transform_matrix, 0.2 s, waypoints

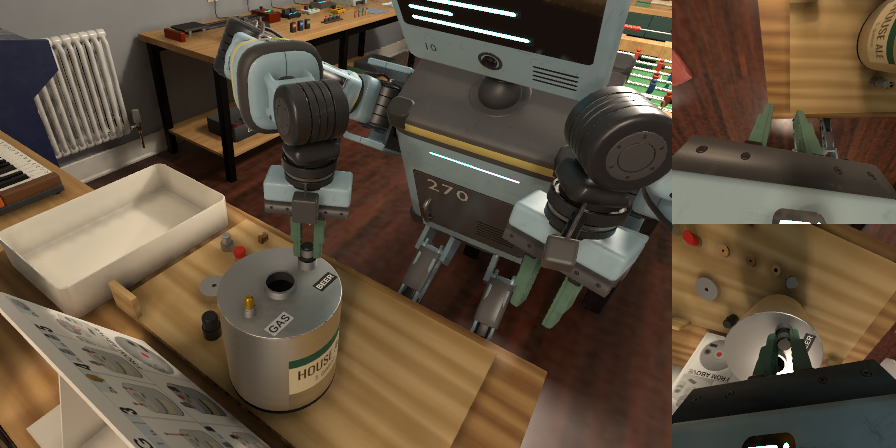R 512 -119 1027, 0 -1 -100, -50 86 -1, 18. L 475 184 1076, 0 0 -100, -27 -96 -1, 30. Base. Camera 889 169 1432, -67 -43 -61, -57 82 5
right matrix: -0.864 -0.504 -0.003 0.512 -0.504 0.864 -0.008 -0.119 0.006 -0.005 -1.000 1.027; gripper: 0.018
left matrix: 0.962 -0.272 0.003 0.475 -0.272 -0.962 0.005 0.184 0.002 -0.006 -1.000 1.076; gripper: 0.030
base: 0.000 0.000 0.000

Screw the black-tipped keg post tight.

right matrix: -1.000 -0.013 0.002 0.514 -0.013 1.000 -0.008 -0.118 -0.002 -0.008 -1.000 1.025; gripper: 0.000
left matrix: 0.962 -0.272 0.002 0.476 -0.272 -0.962 0.005 0.184 0.001 -0.005 -1.000 1.076
